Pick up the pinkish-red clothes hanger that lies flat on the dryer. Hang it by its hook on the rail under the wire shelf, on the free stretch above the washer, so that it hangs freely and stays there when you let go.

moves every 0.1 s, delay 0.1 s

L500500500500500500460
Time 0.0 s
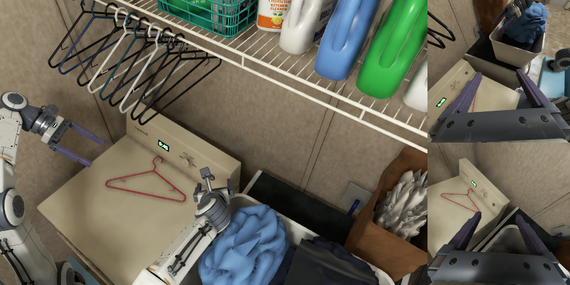C551 R494714384500565576599488510080e454666274 L408692396578559481485488402080e372667337

L502507504500500501500
L506519511500501502500
L511535519500501504500
L515548526500502505500
L517557529501502507500
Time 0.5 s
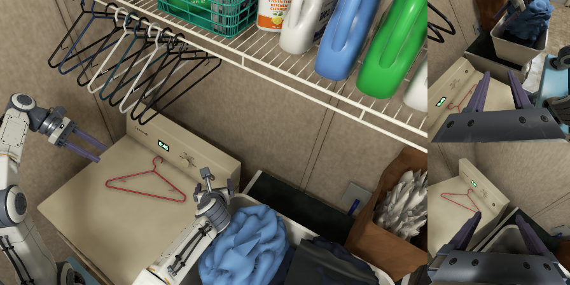C551 R494714384500565576599488509080e454666274 L411701402576562480485487402040e372668342

L518562530501503507500
L518564529502503508500
L519565528502503508500
L519565527502502507500
L519565527502502507500
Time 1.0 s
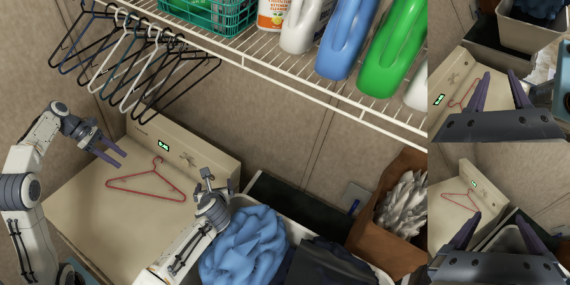C551 R494714384500565576599488509080e454666274 L419728414568570478482487403040e375672355

L518565526503502507500
L518565526503502507500
L518565525503501507500
L518566524503501507500
L518566523503501507500
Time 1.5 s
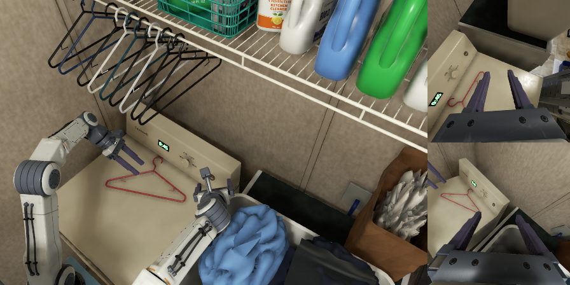C551 R494714384500565576599488509080e454666274 L427756425560577478480488403040e380681370

L518566522504501507500
L518567521504501506500
L518567520504501506500
L517568519504501506500
L517568519505501507500
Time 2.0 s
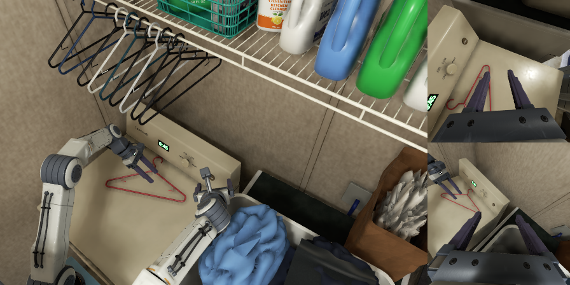C551 R494714384500565576599488509080e454666274 L434784434552583481479491403040e388695383

L517568518505501507500
L517568518506501507500
L517567518506501506500
L516566516506500505500
L514557513506500504500
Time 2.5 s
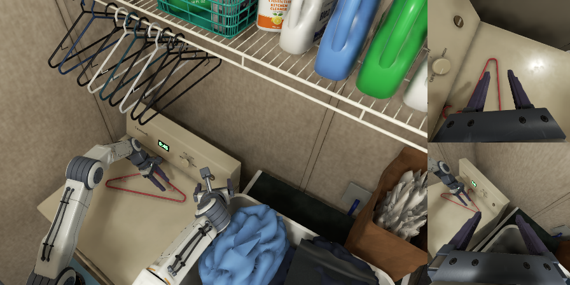C551 R494714384500565576599488509080e454666274 L441812441544589486478496403040e396713393

L510544509505500504500
L506527506
hold
L501505501
hold
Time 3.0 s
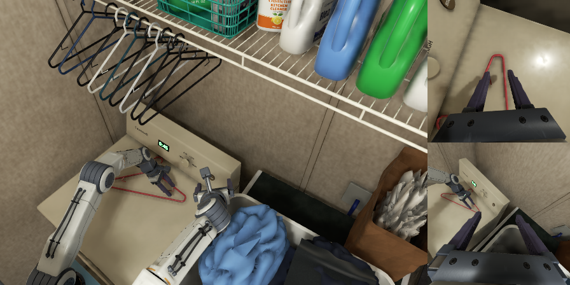C551 R494714384500565576599489509080e454666274 L444824444541591490478499403040e400721395

hold
L503511493
L506521487500501499500
L509530484
L510531488
L509525492
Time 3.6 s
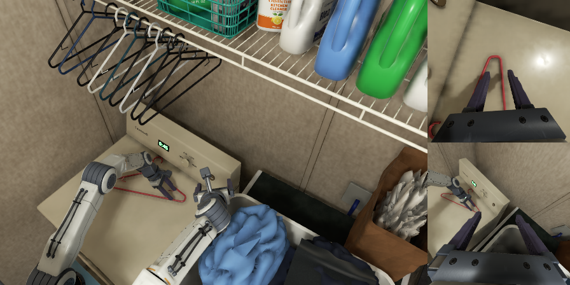C551 R494714384500565576599489509080e454666274 L446831440541590490477500403040e402725396

L508518496
hold
L502504499
hold
L500500500501500500460
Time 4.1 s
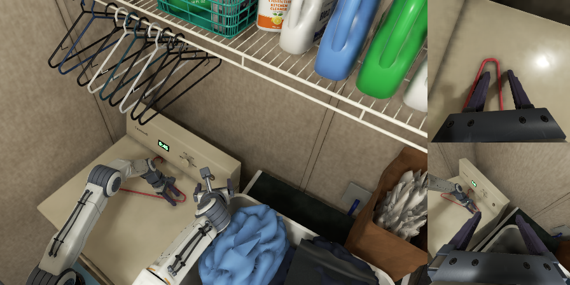C551 R494714384500565576599489510080e454666274 L449837438541590490477500403040e404728396

hold
hold
hold
hold
hold
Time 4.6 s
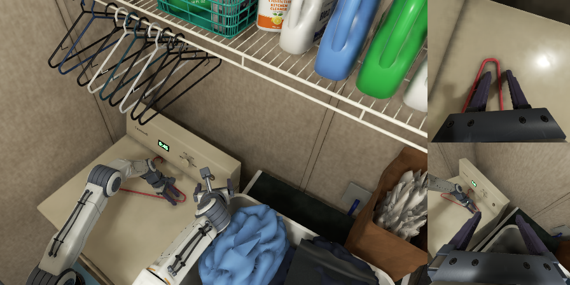C551 R494714384500565576599489509080e454666274 L449837438541591491477500403007e404728396

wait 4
R500498500 L500498500
R500493500e500493500 L500493500e500494500
R500485500e500485500 L500485500e500486500
R500476499e500477500 L500476500e500477500
R500469499e500474500 L500469500e500471499
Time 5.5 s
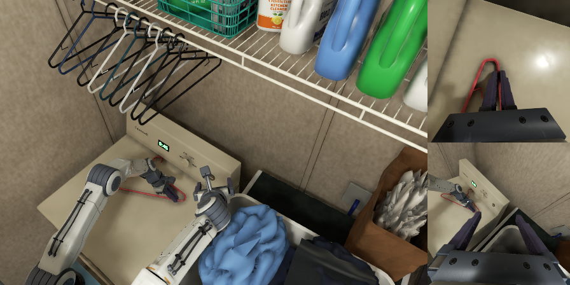C551 R495711384500565576599489509080e454662274 L449834438542590490477500403006e404724396

R500468500e500473500 L500468500e500469499
R500470500e500473500 L500470499e500471499
R500473500e500473500 L499473499e500473500
R500473500e500473500 L500473500e500473500
R500473500e500473500 L500472500e500473500
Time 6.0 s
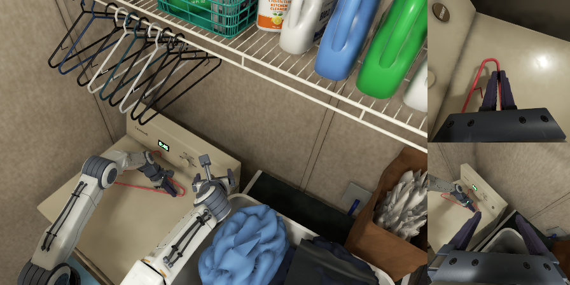C551 R495699384500565576599489510080e454651274 L449822438542590490477500403006e403711396

R500473500e500473500 L500473500e500473500
R500473500e500473500 L500474500e500474500
R500474500e500473500 L500474500e500475500
R500477500e500473500 L500477500e501477501
R500484500e500478500 L500484500e501483501
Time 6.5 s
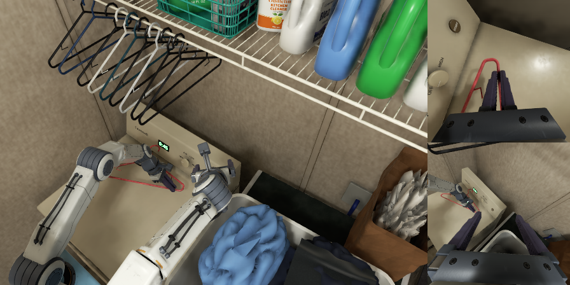C551 R495687384500565576599489509080e454640274 L449810438542590490477500403006e404700396

hold
hold
hold
hold
L503489490498500499500
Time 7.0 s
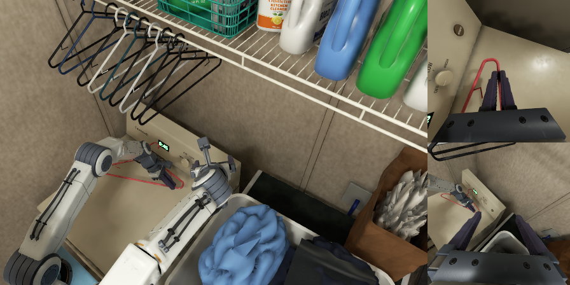C551 R495685384500565576599488509080e454636274 L449808438542590490477500403006e404698396

L508478478496500496500
L514465464494500494500
L517456454493500492500
L520451450493501490500
L522449449494502490500
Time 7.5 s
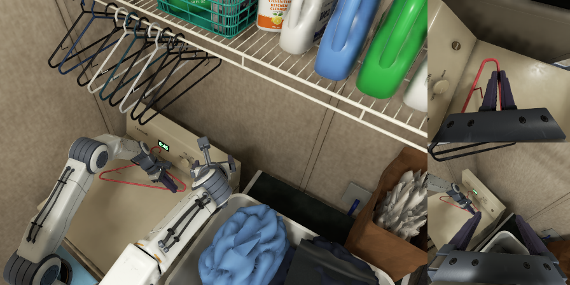C551 R495685384500565576599489510080e454636274 L454794424549586484477495403006e404684390

L525449450497503489500
L527448451499504489500
L529448454501506489500
L531448456503507488500
L534448459505509488500
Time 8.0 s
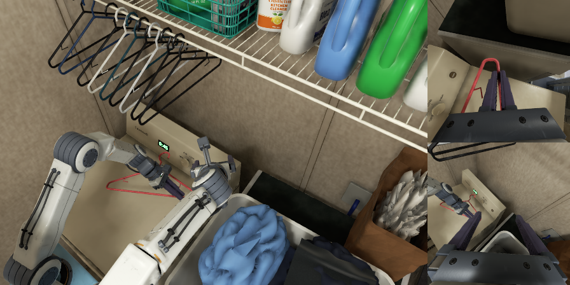C551 R495684384500565576599489510080e454636274 L466773404561577480470499405006e405666378

R498501498 L536447460507510487500
R489507491498498500500 L537445463508510486500
R479514482496496499500 L537444464509511486500
R467522470493493498500 L537443467509511485500
R458529461492491498500 L536441468509512484500
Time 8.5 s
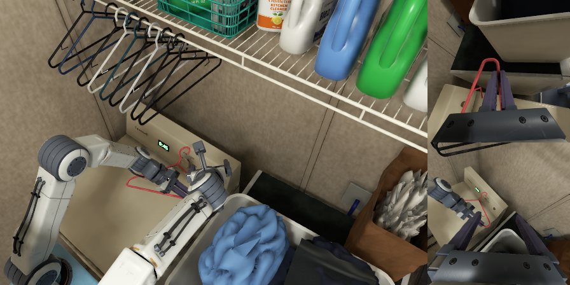C551 R489688379498568573598488514080e451636270 L481750389572566478458517411006e406654363

R455535454490490498500 L535439469508511483500
R455538451489489499500 L534438470507511483500
R460541449488489500500 L532436471506511483500
R466543450486488500500 L531435472506512483500
R483544460485489500500 L530434473506512482500
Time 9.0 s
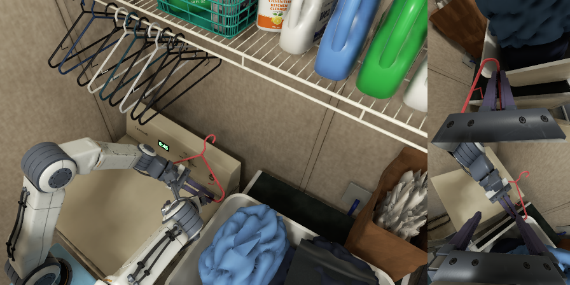C551 R471704359489579561595490530080e444636258 L495724376582550472450536421006e403647352

R499542472484489499500 L529434473505513482500
R502536483489489494500 L530434473505513481500
R496527488495488489500 L531436472505513481500
R491518491500489488500 L532437469505513481500
R493511494501491490500 L533439466506514481500
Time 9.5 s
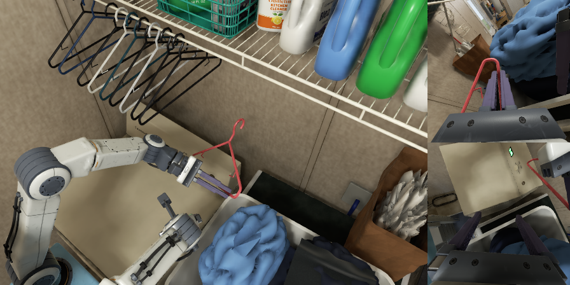C551 R469718350489587548587486546080e445636259 L508696364586530459449556434006e404645347

L536443464506514482500
L537447461507514482500
L536451457507513482500
L534456457506512482500
L526466463505510485500
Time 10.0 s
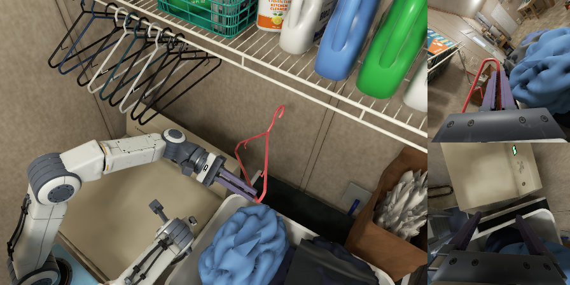C551 R468720350491587548584481550080e445636258 L523674348582513444454574451006e411648345

L518475473503507489500
L510486484502504494500
hold
L501498498
hold
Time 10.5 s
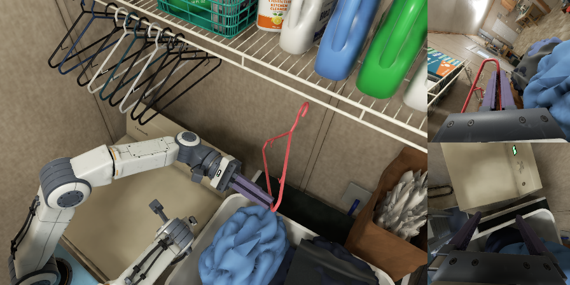C551 R468720350491587548584482550080e445636258 L528668340579507439459580456006e415649344

hold
L502494505
L504488510501499500500
L507481514
L509476515
L510473514
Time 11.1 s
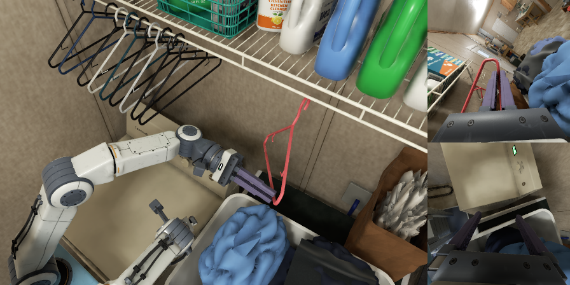C551 R468720350491587548584482550080e445636258 L530663344579508439459580456006e416651346

L509473512
L505474506
L500476500
L495482494
L493488491
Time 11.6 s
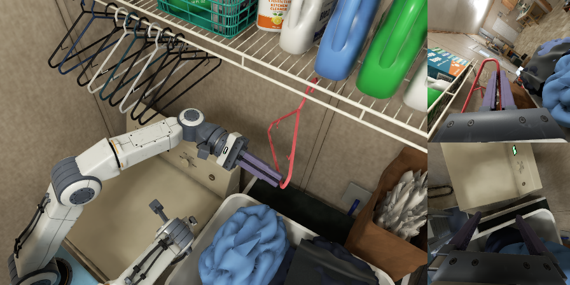C551 R468720350491587548584482550080e445636258 L531652346579508440459580456006e418653347

L492495489
L492499489
L491503489
L491507491501501499500
L490516497504503496500
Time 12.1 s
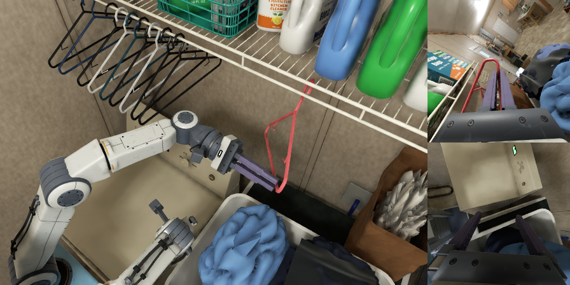C551 R468720350491587548584482550080e445636258 L528652342579507440459580456006e414649344

L489526503507506492500
L489534510510508488500
L491539514512510486500
L496540518513510485500
L500541521513510484500
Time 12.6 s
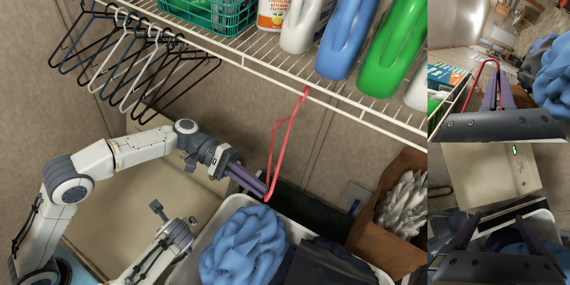C551 R468720350491587548584482550080e445636258 L524666346573504432469591472006e417653349

L505540522513509483500
L509539523513508483500
L514539524513506483500
L517537525512505483500
L516532521510504485500
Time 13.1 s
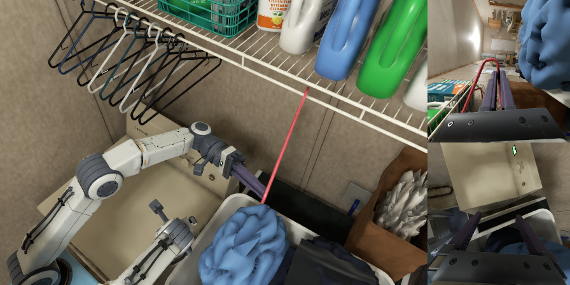C551 R468720350491587548584482550080e445636258 L528682355565501424490599493006e428669361

L513523515508503489500
L508513509
R499500500 L504506504502500497500
hold
hold
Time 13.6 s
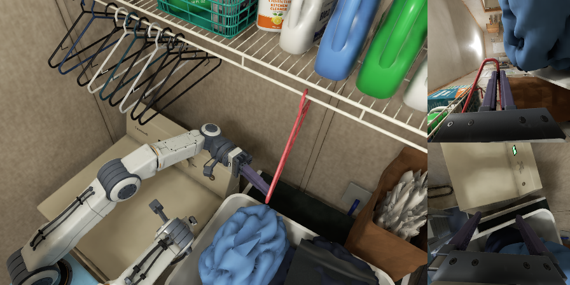C551 R468720350491587548584482550080e445636258 L532688360564500423501600500006e433679365

hold
L499499499
L498500498500500500526
hold
L499500499
hold
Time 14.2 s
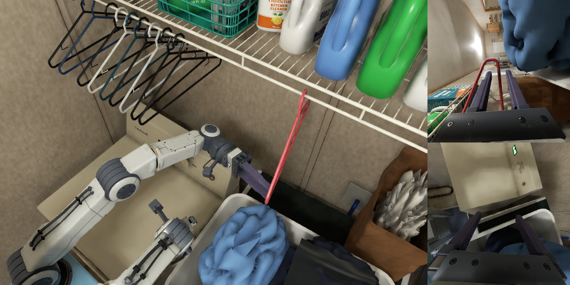C551 R468720350491587548584482550080e445636258 L531688359564499423501600500032e433678365

L498500502500500500524
L490500512
L481503525
L469501539
L462501545
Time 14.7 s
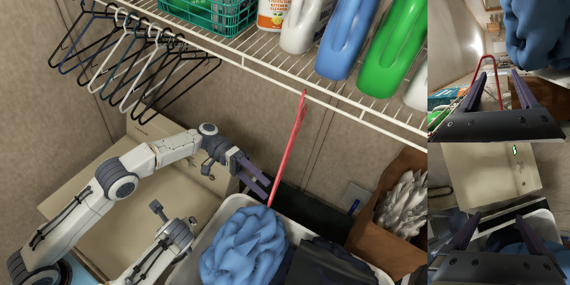C551 R468720350491587548584482550080e445636258 L528688364564499423501600499056e430678368

L465500541
L472500533
L483500520
L491500509
hold
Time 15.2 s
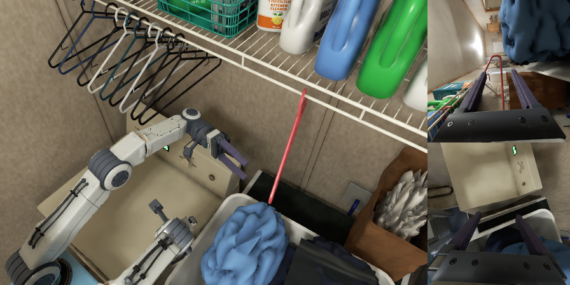C551 R468720350491587548584482550080e445636258 L516688378564499423501600500056e425680374

hold
hold
hold
hold
hold
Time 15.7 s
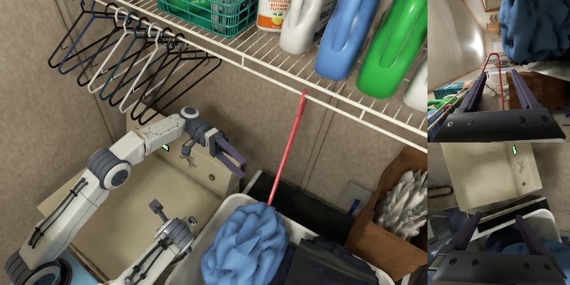C551 R468720350491587548584482550080e445636258 L515688378564499423501600500056e425680374

hold
hold
hold
hold
hold
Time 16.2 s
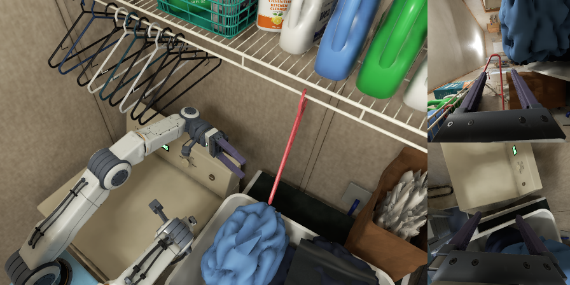C551 R468720350491587548584482550080e445636258 L515688378564499423501600500056e425680374

hold
hold
hold
hold
hold
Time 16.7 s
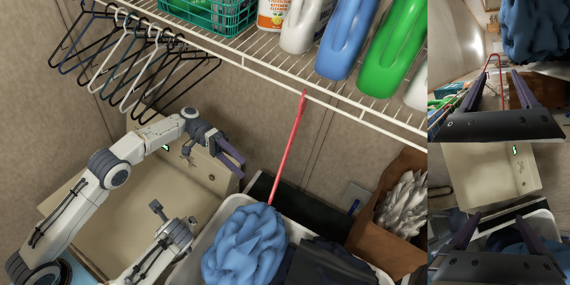C551 R468720350491587548584482550080e445636258 L515688378564499423501600500056e425680374

hold
hold
hold
hold
hold
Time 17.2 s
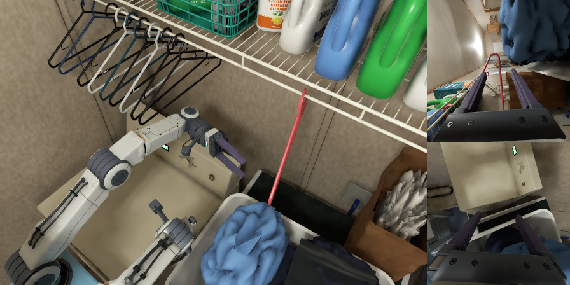C551 R468720350491587548584482550080e445636258 L515688378564499423501600500056e425680374

done
